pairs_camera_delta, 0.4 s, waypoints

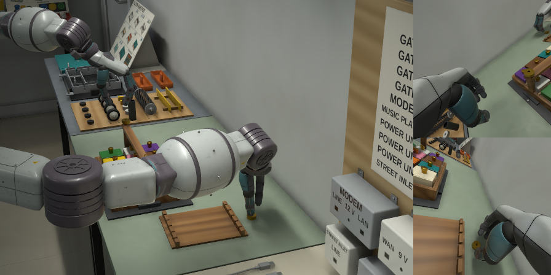R 121 174 1619, 2 91 40, 22 -40 89, 33, tips 21 32 154, 33 85 155, 9 85 155. L -294 -124 2010, 3 91 40, -98 11 -17, 32, tips 21 -32 153, 34 -84 155, 9 -84 155. Base. Camera 1708, -2 -92 -40

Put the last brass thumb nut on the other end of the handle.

R: position x=+0 y=+25 z=+12 rotation rx=-0.1 ry=+0.1 rz=-0.1 grip=+1 thumb thumb_x=+0 thumb_y=+0 thumb_z=+0 index index_x=+0 index_y=+0 index_z=+0 | L: position x=+0 y=+0 z=+0 thumb thumb_x=+0 thumb_y=+0 thumb_z=+0 index index_x=+0 index_y=+0 index_z=+0 middle middle_x=+0 middle_y=-1 middle_z=+0 | base forward=+0 left=+0 turn_left=+0.0
